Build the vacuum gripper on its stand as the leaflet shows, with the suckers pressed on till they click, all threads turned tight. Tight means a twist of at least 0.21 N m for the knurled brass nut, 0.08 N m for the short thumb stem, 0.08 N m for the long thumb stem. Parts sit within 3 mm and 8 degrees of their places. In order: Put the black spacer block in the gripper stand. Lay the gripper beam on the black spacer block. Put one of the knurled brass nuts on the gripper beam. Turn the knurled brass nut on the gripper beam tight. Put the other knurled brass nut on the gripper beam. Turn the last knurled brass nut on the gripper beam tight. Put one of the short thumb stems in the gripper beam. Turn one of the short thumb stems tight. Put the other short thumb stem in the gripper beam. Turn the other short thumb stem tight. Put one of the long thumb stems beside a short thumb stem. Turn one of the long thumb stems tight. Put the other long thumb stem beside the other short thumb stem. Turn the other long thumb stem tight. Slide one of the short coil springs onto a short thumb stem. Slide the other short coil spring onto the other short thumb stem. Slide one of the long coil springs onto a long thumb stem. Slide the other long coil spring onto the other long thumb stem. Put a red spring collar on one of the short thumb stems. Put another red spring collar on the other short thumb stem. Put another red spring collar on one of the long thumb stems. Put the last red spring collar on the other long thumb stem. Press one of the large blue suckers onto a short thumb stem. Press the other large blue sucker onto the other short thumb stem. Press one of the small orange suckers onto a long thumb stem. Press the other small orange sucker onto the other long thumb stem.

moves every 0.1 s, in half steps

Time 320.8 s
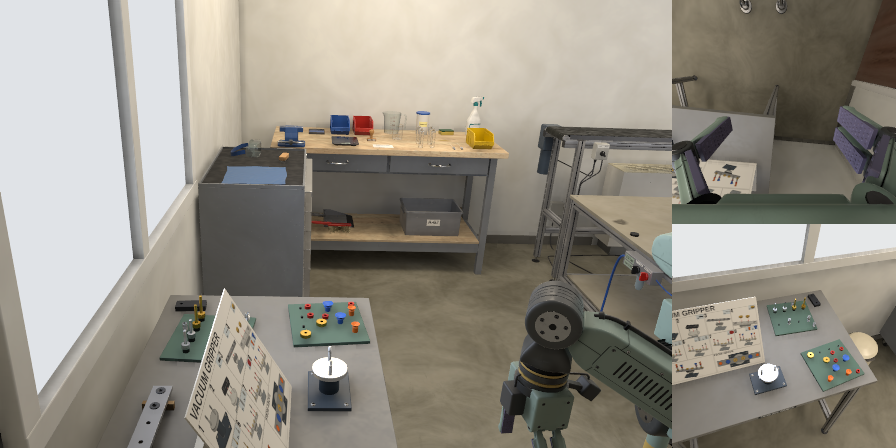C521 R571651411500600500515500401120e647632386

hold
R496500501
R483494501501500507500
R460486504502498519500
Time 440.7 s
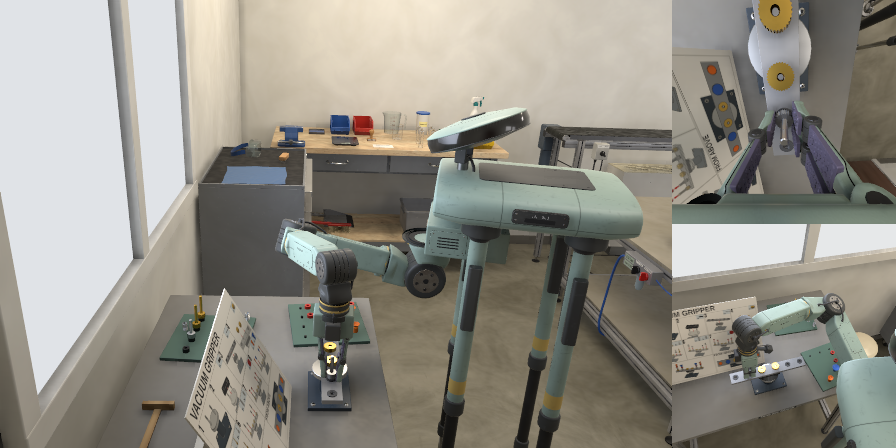C521 R502685510500600500600500494020e477644595

R500504500502588499500
R500504500500606500500
R500504500500610500500
R500504500500612500500
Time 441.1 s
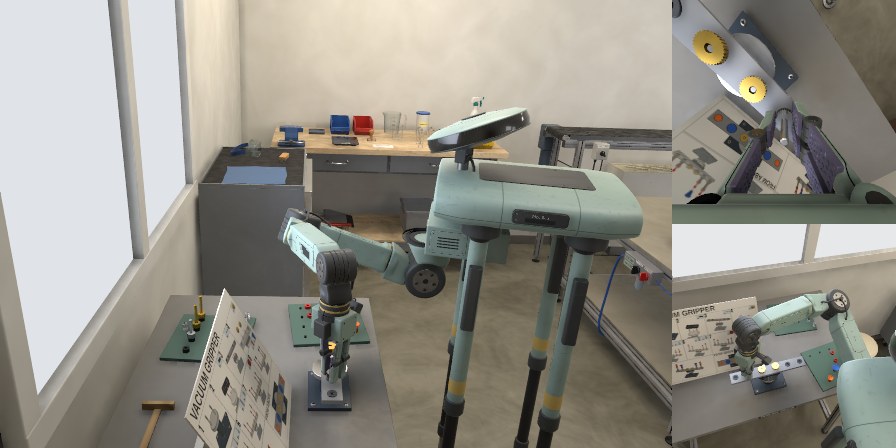C521 R502685510500600500568500427020e479638597

R500504500500610500500e511474507
R500504500500608500500e505488503
R500504500500610500500e500502500
R498504501500610500500e498502501
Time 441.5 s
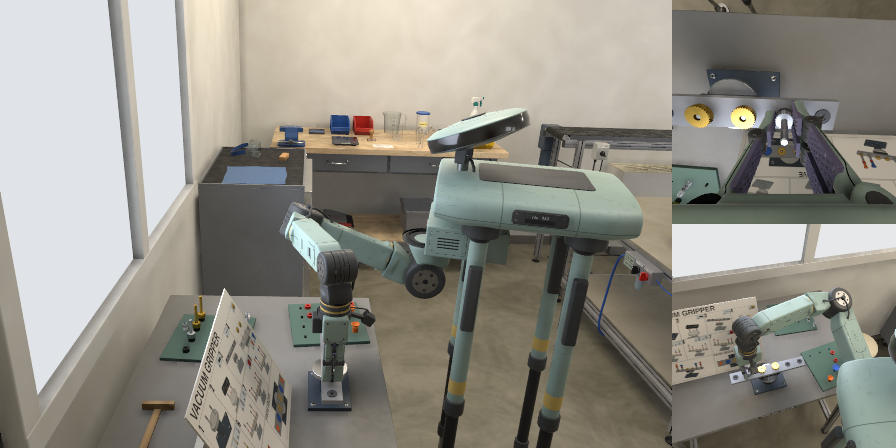C521 R502685510500600500497500400020e480635597

R498504501500610500500e501496502
R498504501500610500500e500500500
R498504501500610500500e500500503
R498504501499610498500e498506501
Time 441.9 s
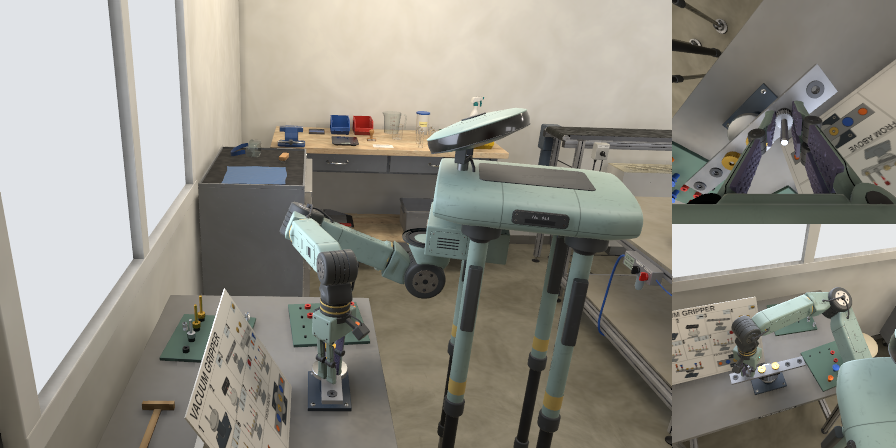C521 R502685510500600500435500424020e480634597

R500504503500610500500e501496504
R500504503500612500500e498504501
R500504503502610499500e501496502
R500504503502608499500e497508500
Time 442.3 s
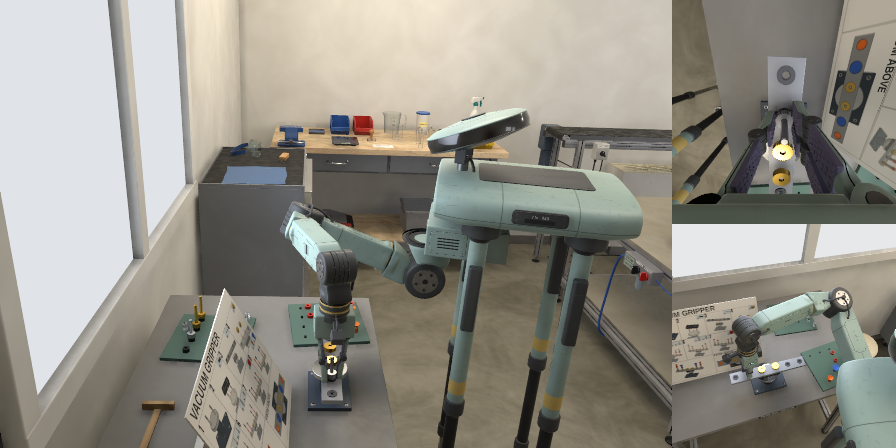C521 R502685510500600499400500501020e480634598

R500504503502610499500e500500500
R500504503502612499500e496510498
R501504504500608500500e501498502
R501504504500608500500e500500503
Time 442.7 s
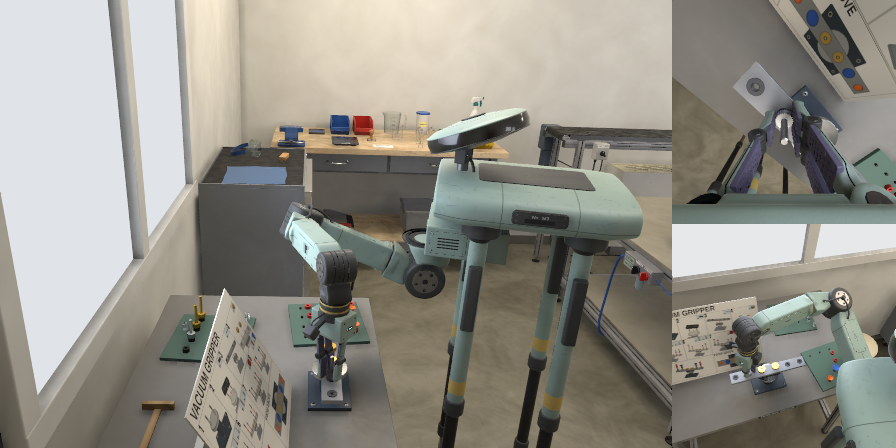C521 R502685510500600499424500565020e480635598

R501504504502608499500e500498500
R502504503502610499500e498506497
R502504503502610499500e499504498
R502504503500610497500e501498502
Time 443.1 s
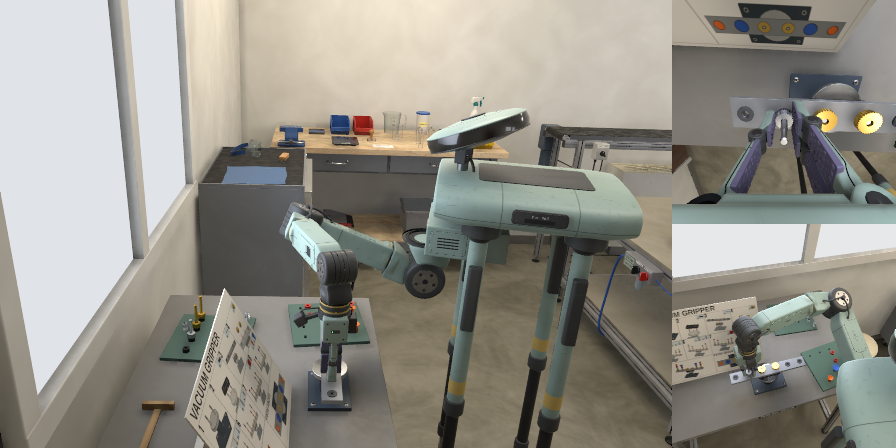C521 R502685510499600500502500600020e480635597

R502504503500608497500e500500500
R502504503502608499500
R501502502502600499500e510478503
R501502502502568499500
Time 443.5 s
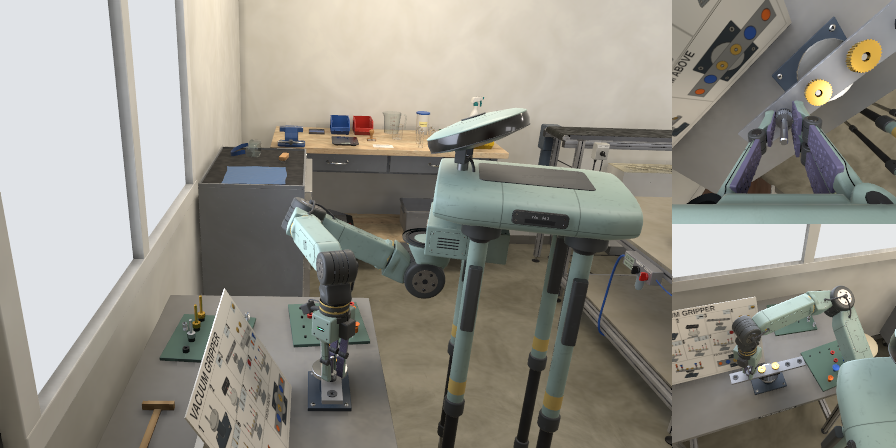C521 R502685510500600500563500578020e481632598

hold
hold
hold
R501502502500494500510
R501502502500480500508
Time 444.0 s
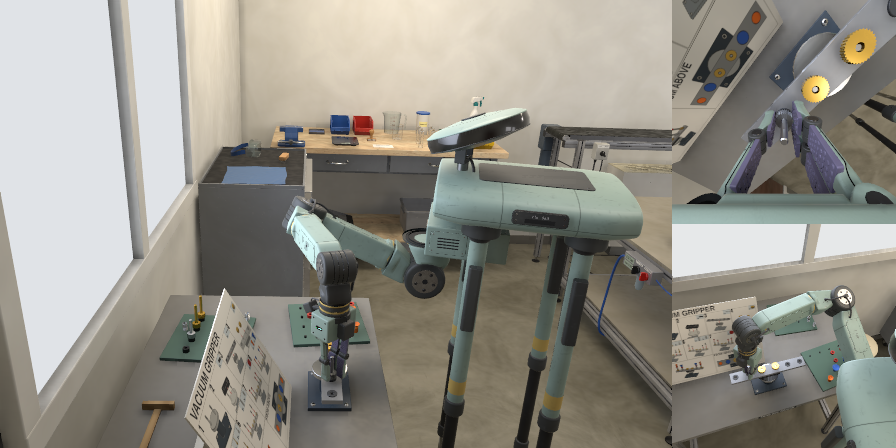C521 R502685510499600500570501571020e482631598

R501502502502444499500
R502500499502410499500
R502500499500392500500
R500500500500384500500e483546488
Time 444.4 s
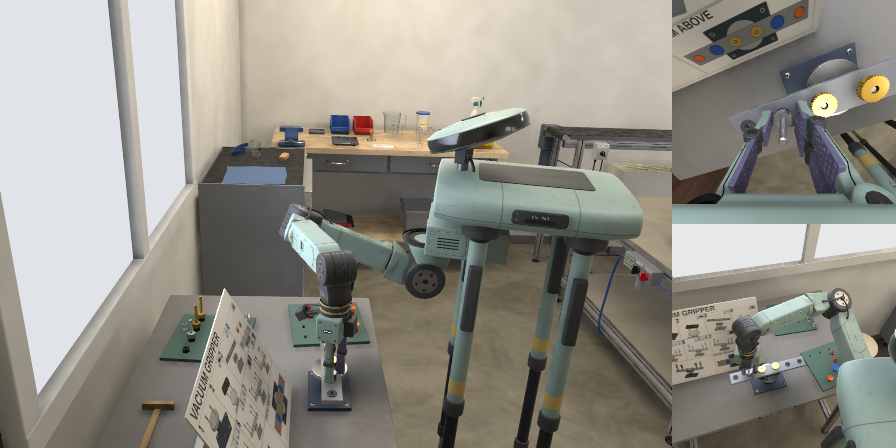C521 R502685510500600500521500598028e480636597

R500500500500386500500
R500500500500386500500
R500500500500388500500e499506498
R500500500500386500500
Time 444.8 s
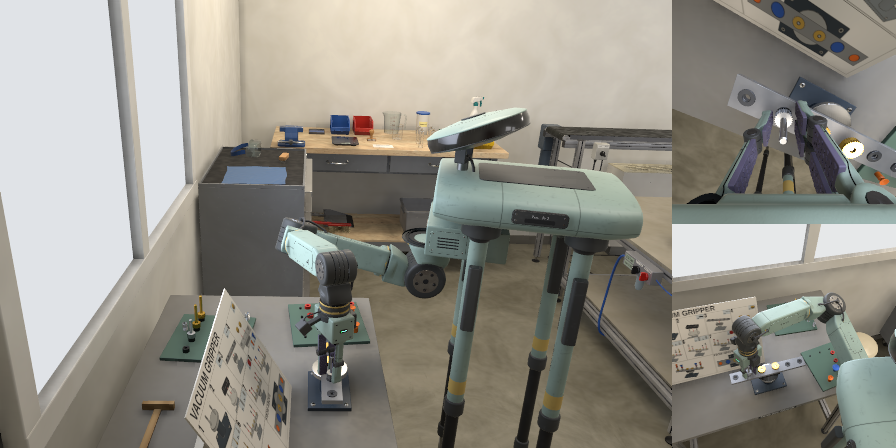C521 R502685510500600500452500588028e477643595

R500500500501384502500e502490503
R500500500500384500500
R500500500500388500500e500500500
R500500500500386500500e500500503
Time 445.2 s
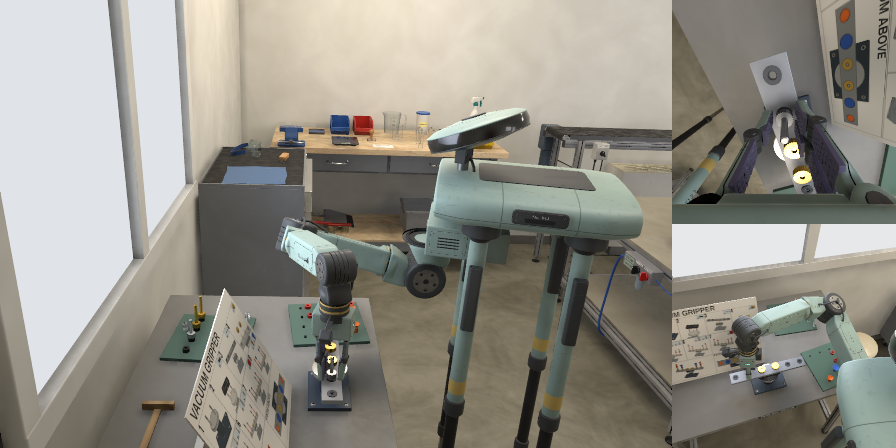C521 R502685510500600500401500514028e477643595

R500500500500386500500e500500500
R500500500500384500500e501496502
R500500500500388500500
R498500501500388500500e501496502
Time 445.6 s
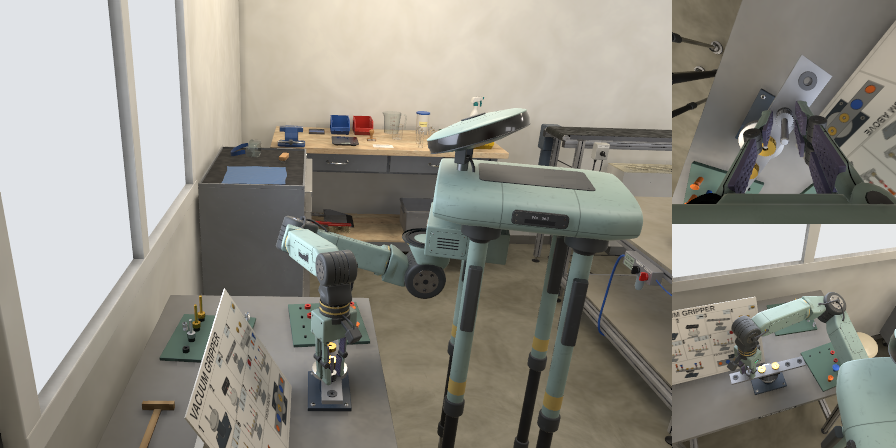C521 R502685510500600500422500437028e477643595

R500500500500384500500
R500500500500386500500e501496502
R502500499500384500500e500498503
R498500501500384500500e500500500
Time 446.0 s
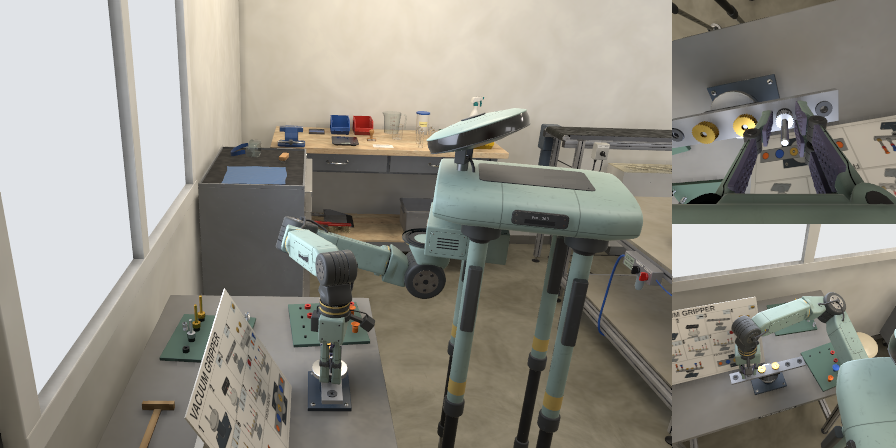C521 R502685510500600500495500400028e477643595

R500498500500386500500e500498503
R500500500500386500500
R500500500500388500500e501494502
R500500500500386500500
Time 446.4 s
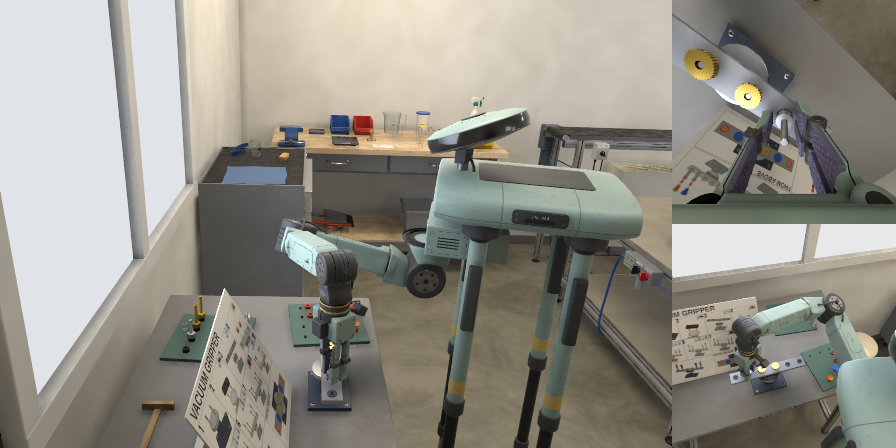C521 R502685511500600500562500422028e477643595

R500498500500386500500e496514495
R500500500500394500472e496516495
R500502500500440500500
R500500500500494500500
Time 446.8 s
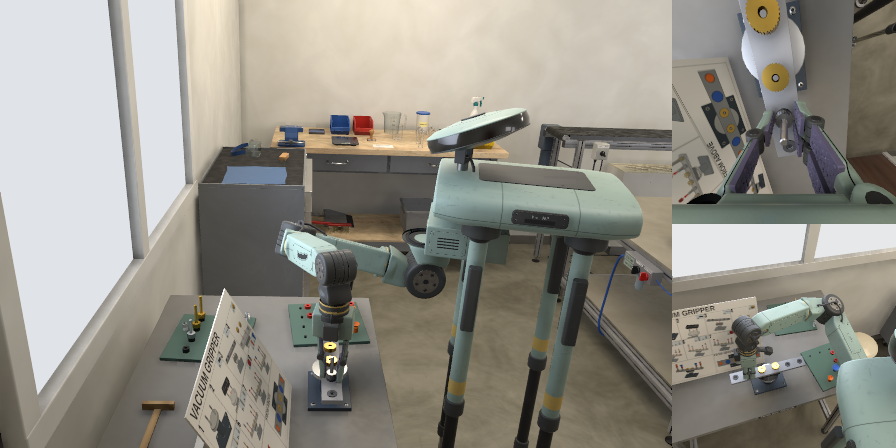C521 R502685510500600500599500486024e477646595

R500500500500550500500e506476508
R502500499500592500500
R500500500500612500500
R500500500500614500500
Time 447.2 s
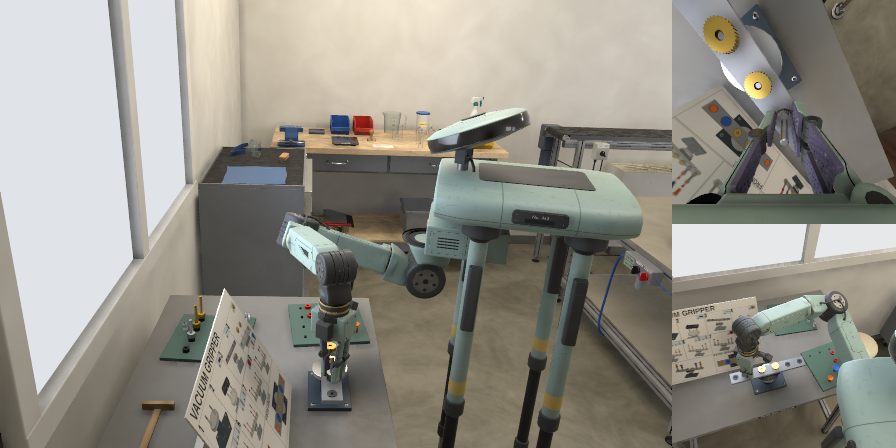C521 R502685511500600500579500439020e478640596

R500500500500614500500
R500500500500616500500e507482505
R500500500500614500500e504490502
R498500501500614500500e499504498
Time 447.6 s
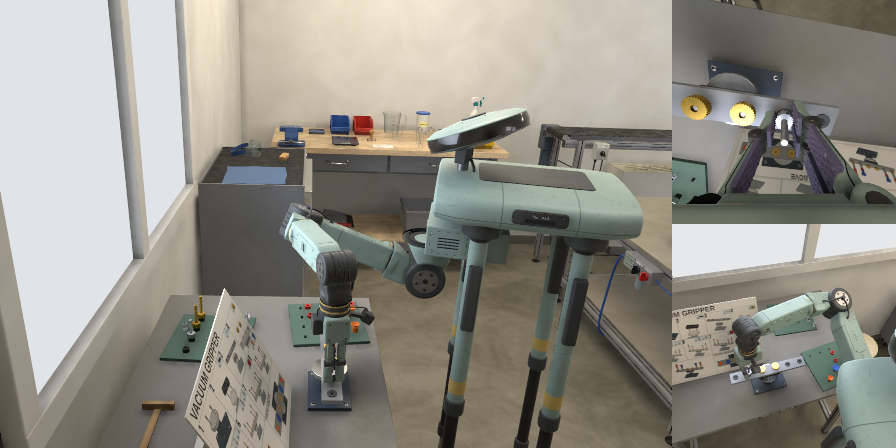C521 R503685510500600500509500400020e480635598

R498500501500614500500e501498502
R498500501500614500500e499504498
R498500501500616500500e501496502
R498500501500614500500e497506500
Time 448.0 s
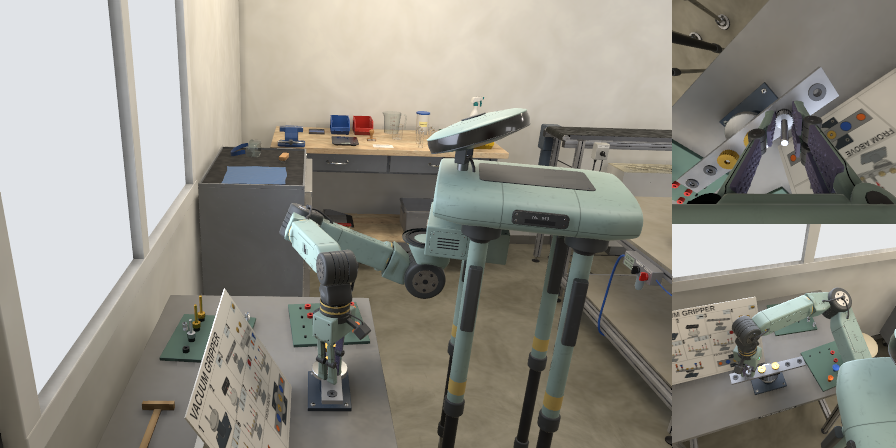C521 R503685510500600500440500420020e480635597

R500500503500614500500e501496502
R500500503502614499500e501498502
R500500503502612499500e503494500
R500500503502612499500e500502500
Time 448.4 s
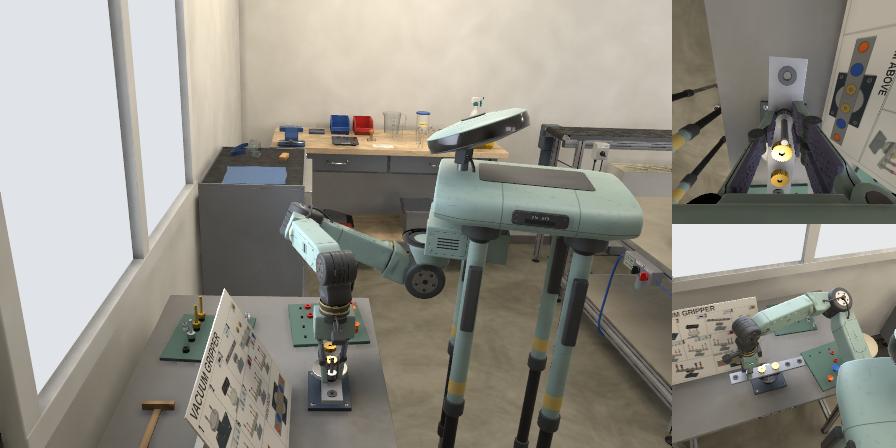C521 R502685510500600499400500500020e480634598

R501500504502614499500e500500500
R501500504502614499500e497504500
R501500504502614499500e500498500
R501500504502616499500e499502498
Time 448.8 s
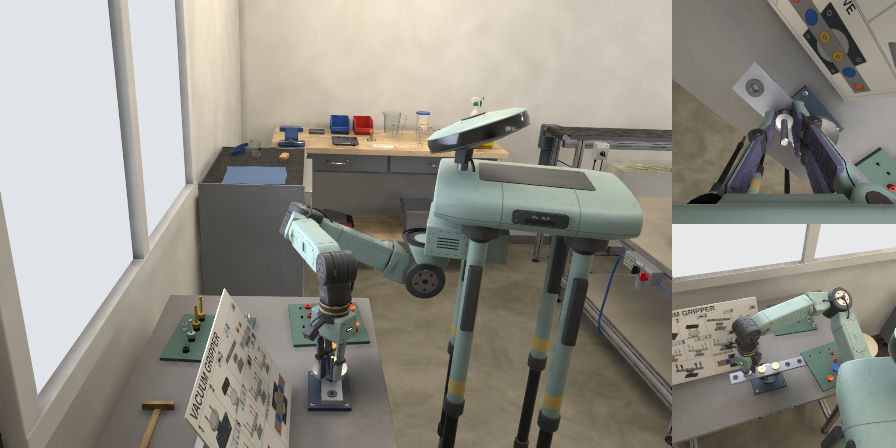C521 R502685510500600499425500566020e480634598

R501500504502614499500e500500500
R502500503502612499500e499504498
R502500503502614499500e500500500
R502500503500614500500e498504501
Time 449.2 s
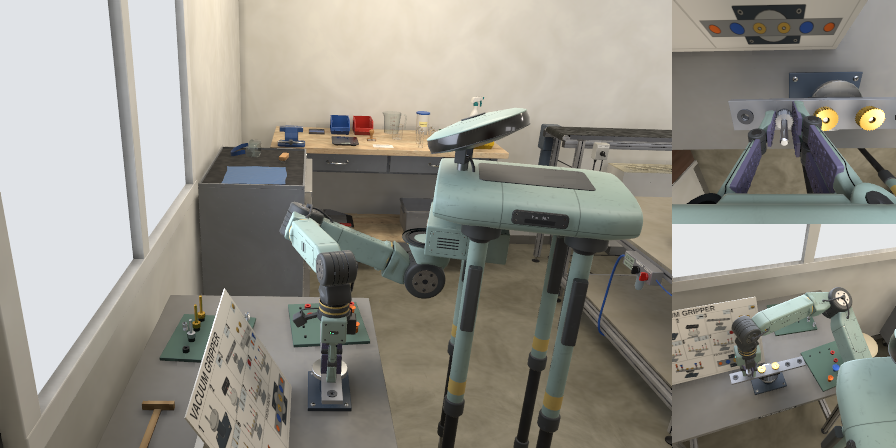C521 R502685510500600500508500600020e480634597

R502500503500614500500e501498502
R502500503500606497500
R501500502500566497500
R503500500500528500500
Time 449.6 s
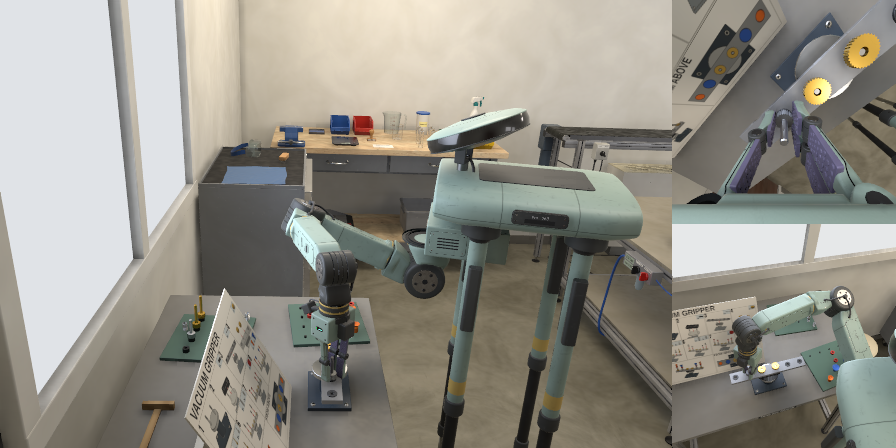C521 R502685510500600500570500572020e481632598

hold
hold
R503500500500492500510
R503500500502480499508e493514498
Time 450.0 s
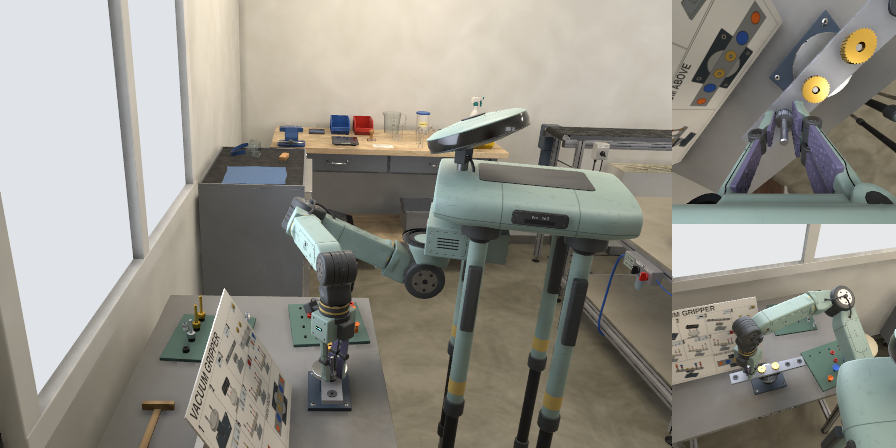C521 R502685510499600500571501570020e482631598

R503500500502444499500
R500500500500408500500
R498500501500388500500e484544490
R500500500500384500500
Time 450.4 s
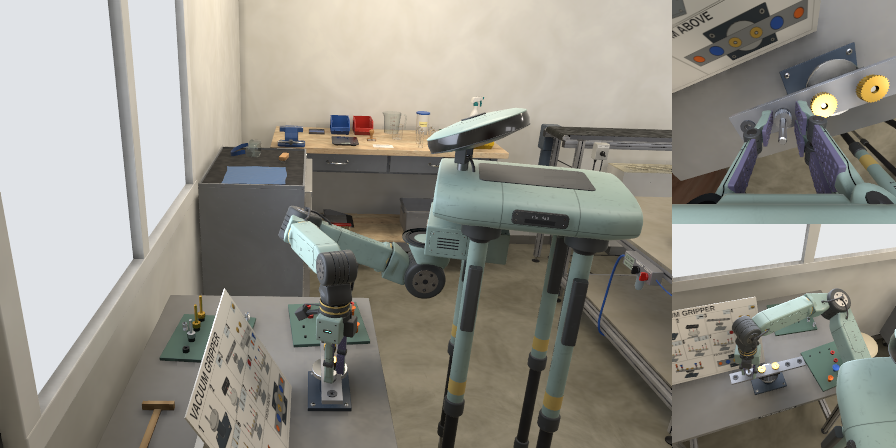C521 R502685511500600500522500598028e479638597

R500500500500384500500
R500500500500384500500e493520495
R500500500500386500500e498508497
R500500500500386500500e499504498
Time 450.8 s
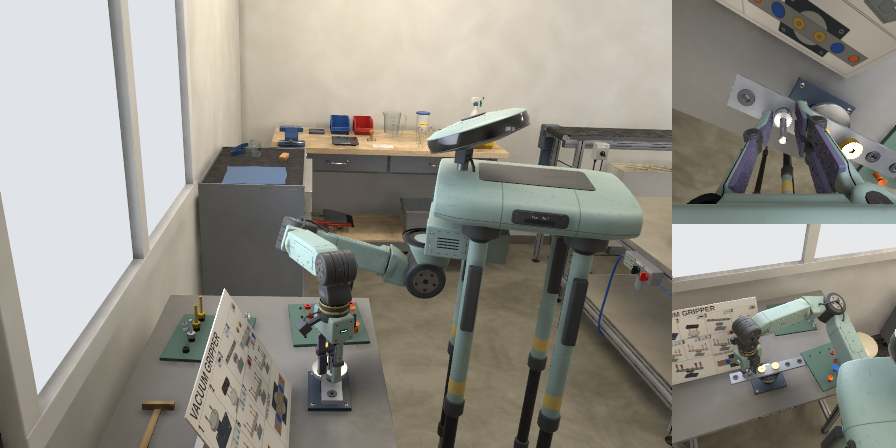C521 R502685511500600500442500582028e477643595

R500500500500386500500e501496502
R500500500500386500500
R500500500500384500500e501496502
R500500500500386500500
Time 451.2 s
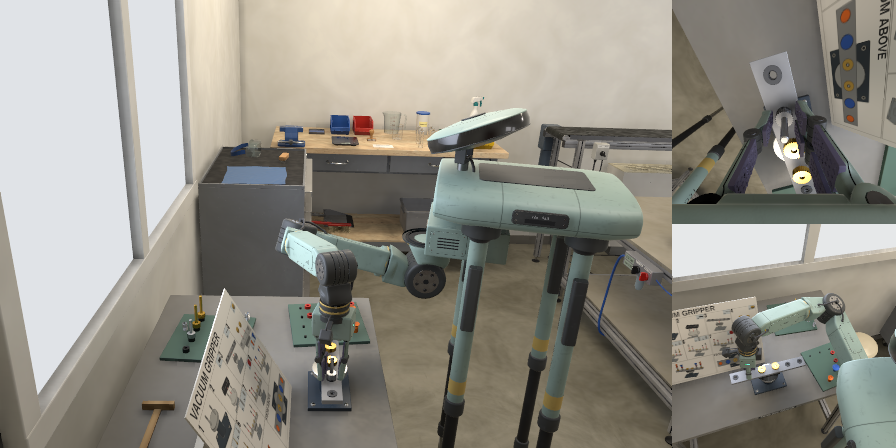C521 R502685510500600500401500513028e477644595

R500500500498386501500e501496502
R500500500500384500500e500498503
R500500500500386500500e500500500
R500500500500384500500e500500500
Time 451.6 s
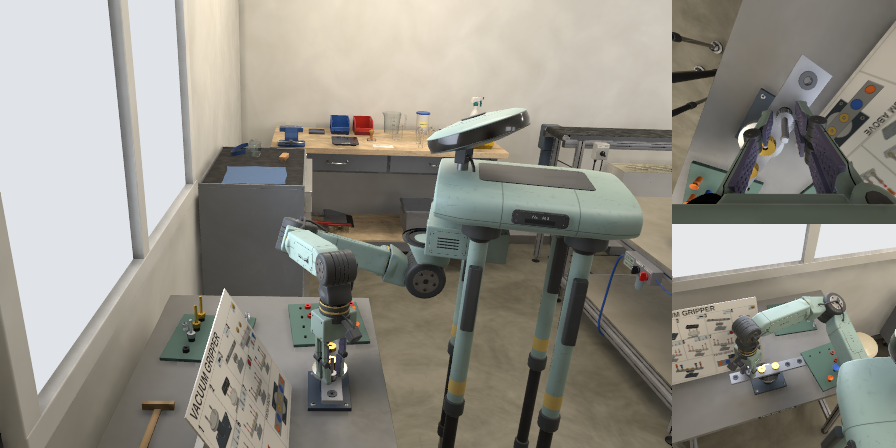C521 R502685510500600500423500436028e477644595

R500500500500386500500
R500500500500386500500e501494502
R500500500500386500500
R500500500500386500500e501494502
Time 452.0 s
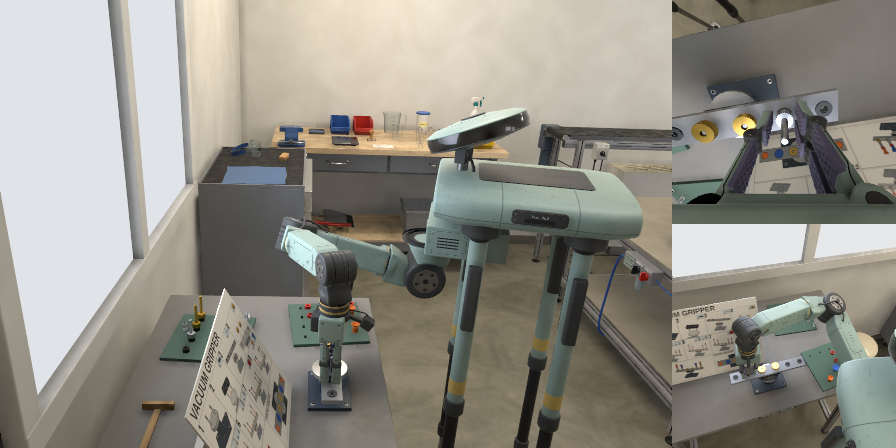C521 R502685511500600500496500400028e477644595

R500500500500386500500e501496502
R500500500500386500500e500500500
R500500500500386500500e501498502
R500500500500386500500
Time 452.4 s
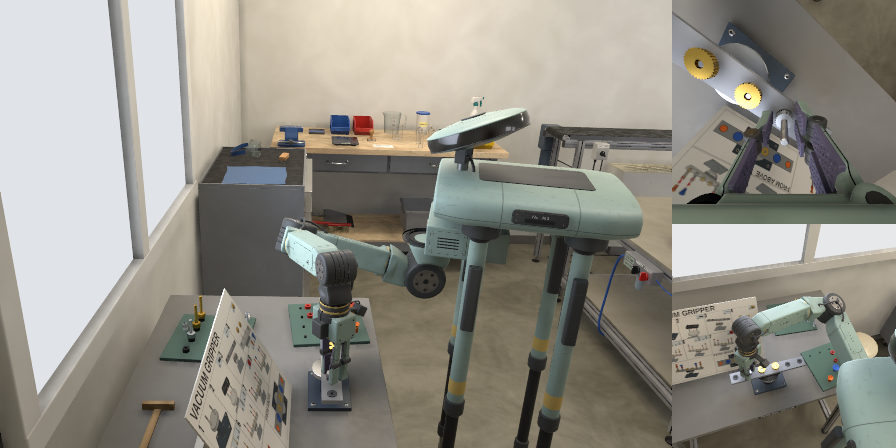C521 R502685510500600500571500429028e477643595

R500500500500386500500e501494502
R500500500500396500472
R500500500500440503500
R500500500500492500500
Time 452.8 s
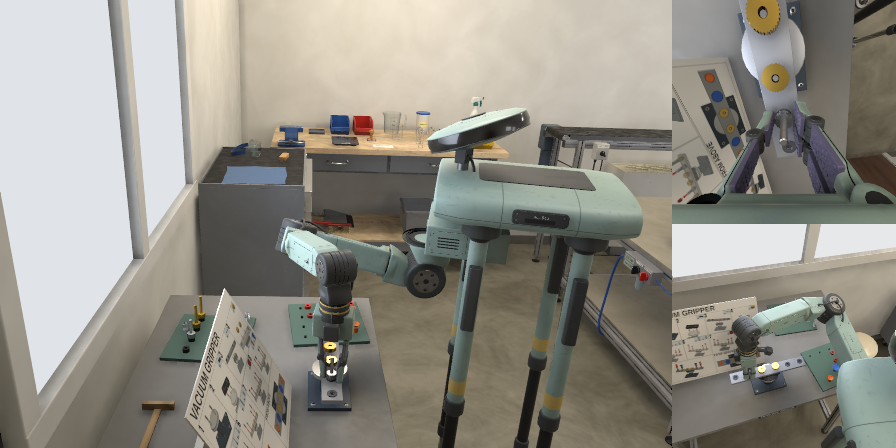C521 R502685511500600500599500487024e477644595

R500500500500550500500e506478508
R500500500500592500500
R500500500500610500500
R500500500500614500500
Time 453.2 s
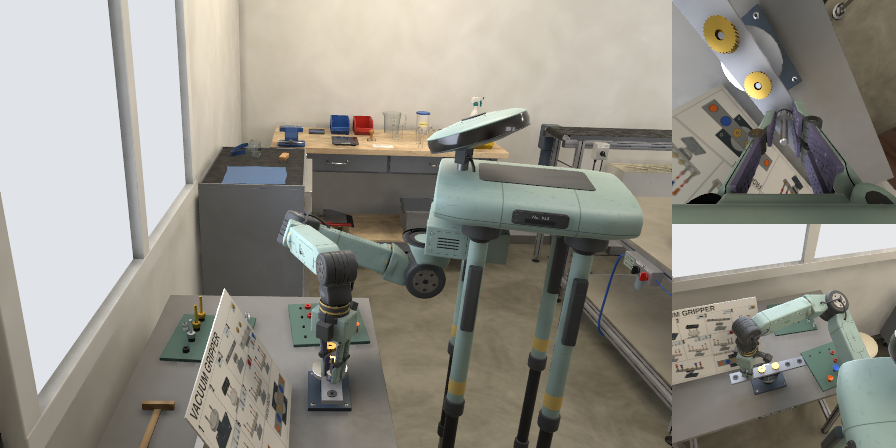C521 R502685511500600500579500439020e479638596

R500500500500614500500e511472507
R500500500500616500500e505486503
R498500501500616500500e500500500
R498500501500616500500e500500503
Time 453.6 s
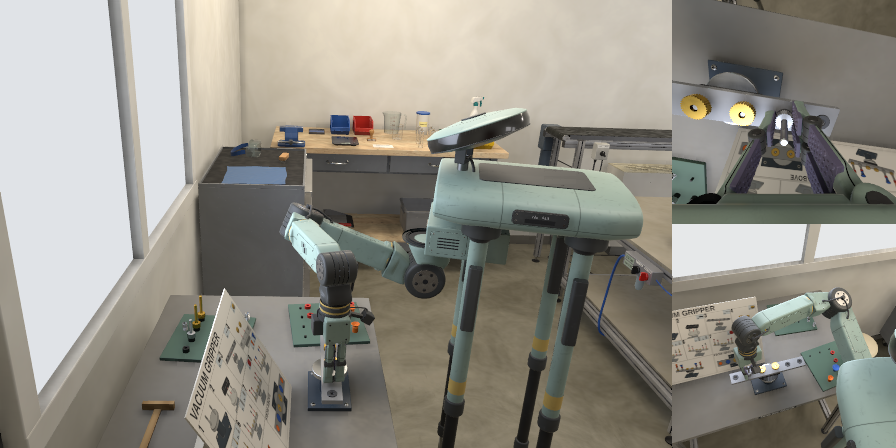C521 R503685510500600500520500402020e480635597

R498500501500614500500e498504501
R498500501500616500500e500500500
R498500501501614502500e502492503
R500500503501614502500e501496502
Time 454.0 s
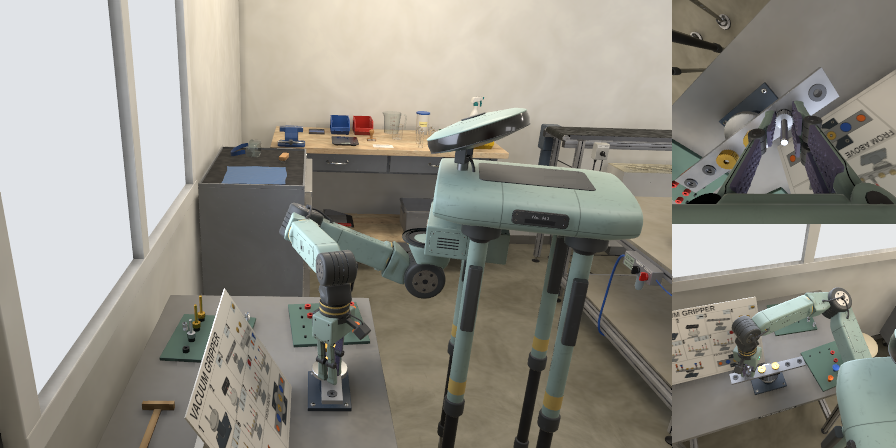C521 R502685510500600500433500426020e480634597

R500500503500614500500e501498502
R500500503500614500500e498504501
R500500503502616499500e501496502
R500500503502616499500e500500500
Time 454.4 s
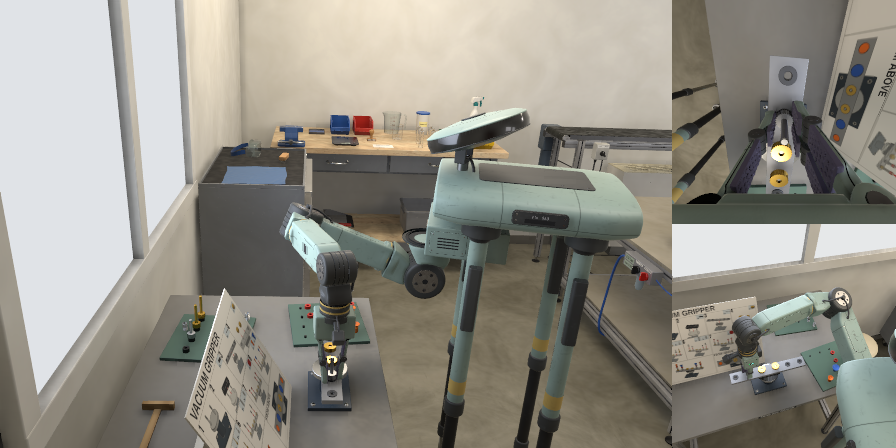C521 R502685510500600499401500488020e480634598

R500500503502616499500e501498502
R501500504502614499500e499504498
R501500504502616499500e500498500
R501500504500616500500e497506500
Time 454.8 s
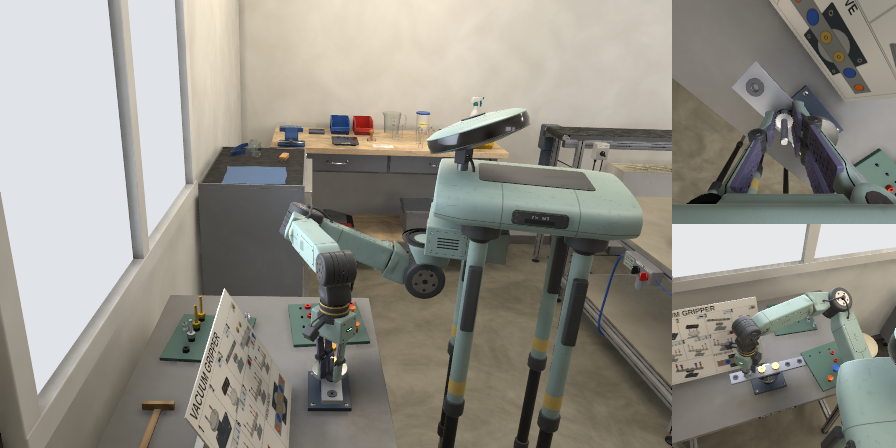C521 R502685510500600499424500565020e480634598

R501500504500616500500e501498502
R502500503502616499500e499504498
R502500503502614499500e502498499
R502500503502612499500e499504498
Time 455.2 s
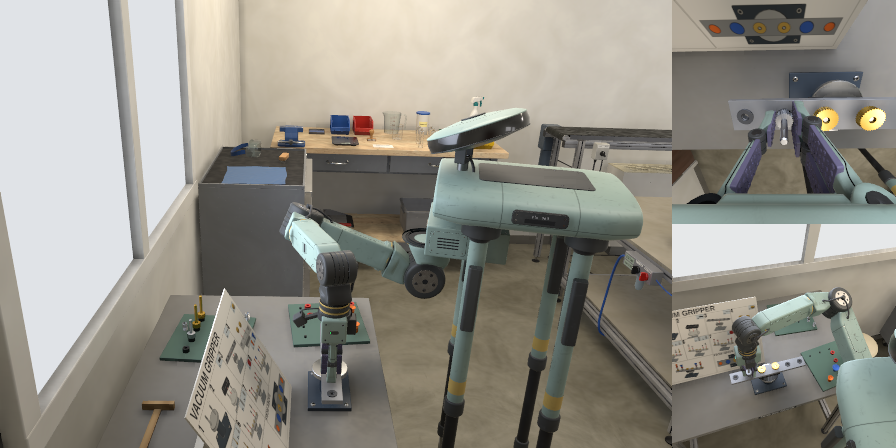C521 R502685510499600500508500600020e480634598

R502500503502614499500
R502500503500606497500e509476505
R501500502500568500500
R501500502500528500500
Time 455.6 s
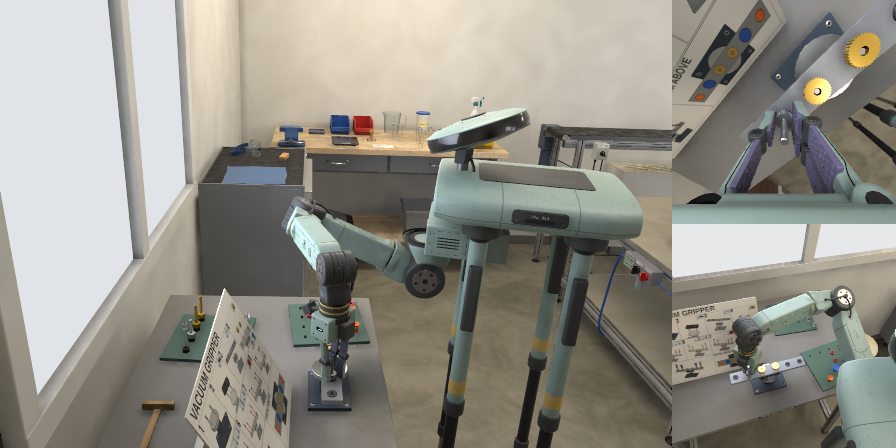C521 R502685510500600500570501572020e482631598

hold
hold
R501500502502492499510
R501500502502478499508
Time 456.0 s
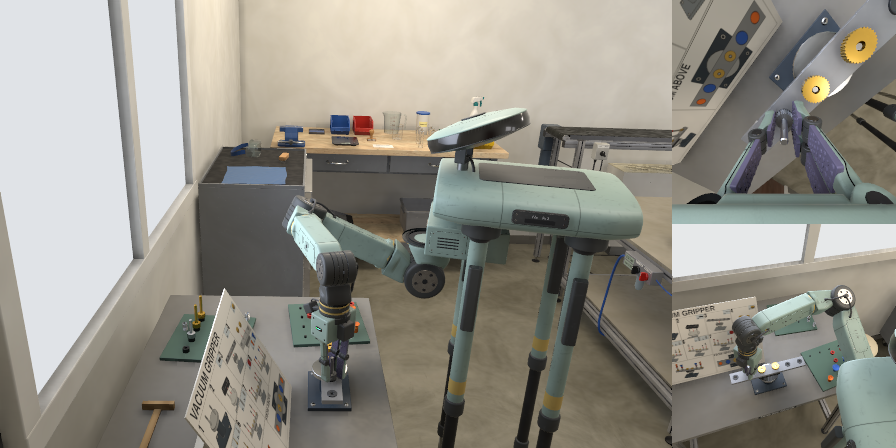C521 R502685510500600500572500570020e482631598

R503500500500444500500
R502500499500412500500
R500500500500394500500e483544491
R500500500500392500500
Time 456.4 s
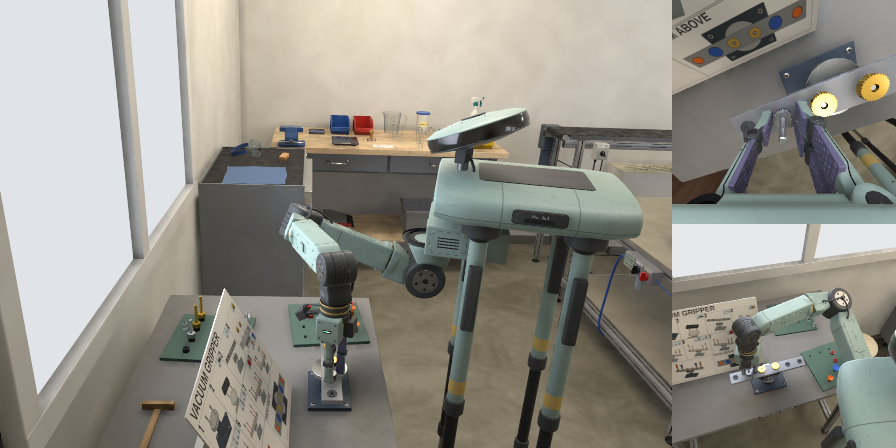C521 R502685510500600500524500597028e479637597

R500500500500392500500
R500500500500392500500
R500500500500392500500e495520494
R500502500500394500500e499506498
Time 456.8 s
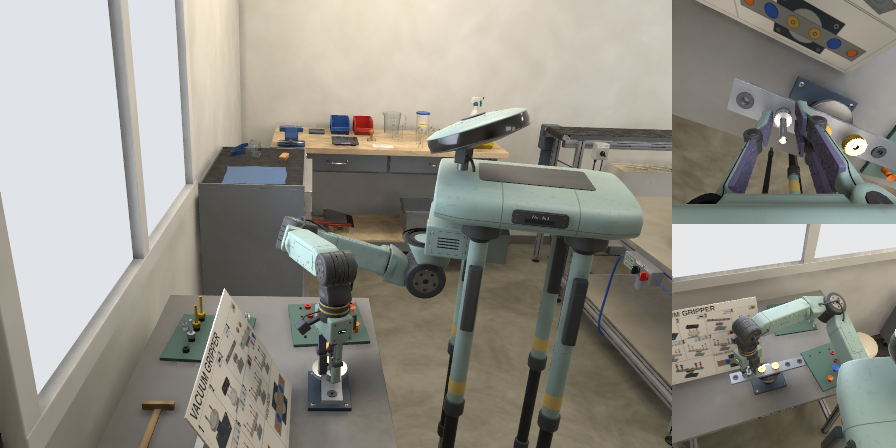C521 R502685510500600500449500586028e477643595

R500500500500390500500e499504498
R500500500500392500500e501494502
R500500500500390500500
R500500500500390500500e500500500
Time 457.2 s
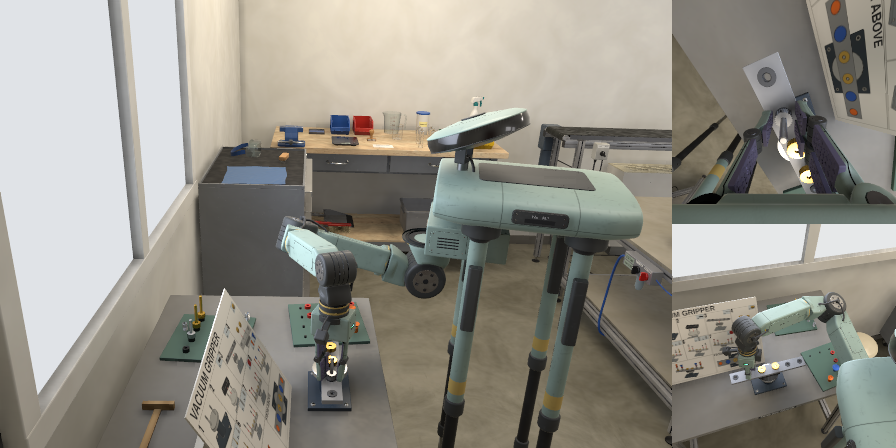C521 R502685511500600500403500524028e477643595

R500500500500394500500e500500500
R500500500500392500500e500500500
R500500500500392500500e501494502
R500500500500392500500
